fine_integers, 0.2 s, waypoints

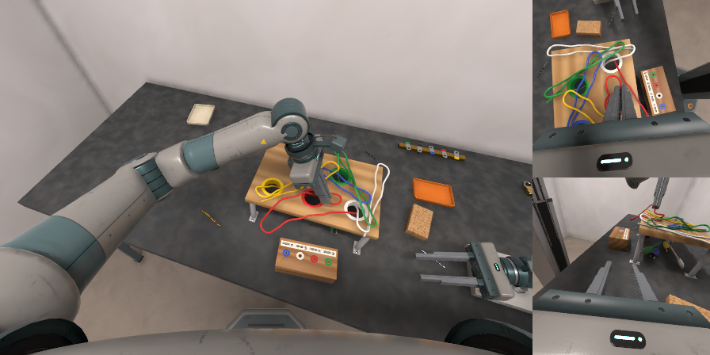R 302 -423 80, 14 94 -31, 99 -14 0, 45. L 453 -160 194, -15 -43 -89, -95 31 1, 4. Base. Head 0 54. Camera 127 -4 744, 58 0 -82, 0 -100 0
30178,-42338,7994,-15619,-13467,-11281,4514,45271,-16047,19449,16023,-22116,3773,412,0,0,0,4,9504

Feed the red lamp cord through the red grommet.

30190,-42292,8012,-15620,-13473,-11276,4514,45637,-14938,17723,14925,-20617,5154,0,-4,-9,1,4,9480
